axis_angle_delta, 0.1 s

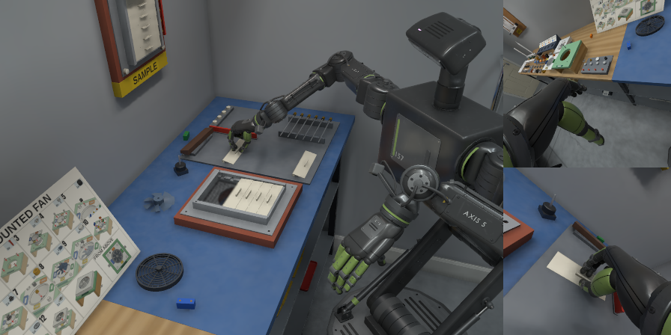R 357 -601 829, 15 -16 -98, 68 -70 22, 10, tips 15 35 124, 24 59 126, 6 59 125, -10 40 66, -21 39 59. L 440 251 1033, 0 0 -100, -100 0 0, 96, tips 15 12 123, 21 -106 124, 4 -106 125, -13 -107 122, -28 -104 102. Base. Camera 885 783 1744, -32 -76 -56, -91 41 -3

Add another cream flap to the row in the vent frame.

right position: 0.0 0.0 -0.1; rotation: 0.49 0.87 0.00 0.2; gripper: 0.3; thumb: 0.0 0.2 0.0; index: 0.0 -0.6 -0.1; middle: 0.0 -0.4 0.0; ring: 0.0 0.0 0.0; little: 0.0 0.0 0.0
left position: 0.0 0.0 0.0
base: 0.0 0.0 0.0
